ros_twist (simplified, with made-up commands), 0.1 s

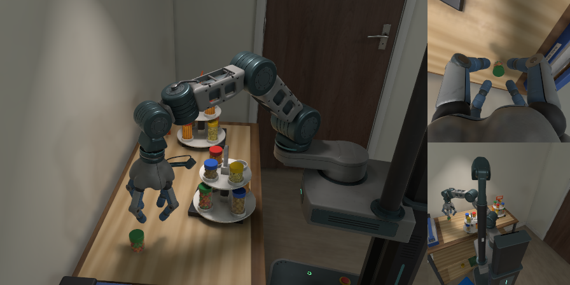R 549 384 143, 6 4 -100, 25 97 6, 54, tips 0 -37 157, 36 0 157, 0 36 157, -36 0 157. Base. Camera 200 1084 806, 22 -83 -51, -96 -26 2

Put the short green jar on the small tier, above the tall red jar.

twist: {linear: {x: 0.093, y: 0.053, z: -0.107}, angular: {x: 0.02, y: -0.04, z: -0.04}}
gripper: {position: 0.054}
thumb: {thumb_x: 0.000, thumb_y: 0.000, thumb_z: 0.000}
index: {index_x: 0.000, index_y: 0.000, index_z: 0.000}
middle: {middle_x: 0.000, middle_y: 0.000, middle_z: 0.000}
ring: {ring_x: 0.000, ring_y: 0.000, ring_z: 0.000}
cmd_vel: {linear: {x: 0.000, y: 0.000}, angular: {z: 0.00}}
